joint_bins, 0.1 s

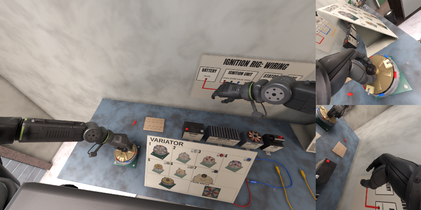R joints 109 68 -122 116 95 -25 -35, 512 -209 331, 38 0 -92, 32 94 13, 16, tips 13 19 104, 13 59 106, 5 36 62, -9 34 55, -18 33 50. L joints 71 67 -122 115 89 -19 -47, 327 206 102, 1 1 -100, -17 99 1, 29, tips 13 -17 104, 20 -60 106, 6 -58 105, -8 -33 55, -18 -33 50. Torso joints 926. Base. Camera 128 9 740, 62 8 -78, 12 -99 0

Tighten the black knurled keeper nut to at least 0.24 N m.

128 128 128 128 128 128 128 53 128 128 128 128 128 128 128 128 128 128 128 128 128 128 128 127 120 136 118 143 100 88 58 129 122 127 127 131 128 129 131 127 128 127 127 128 128 127 128 128 128 128
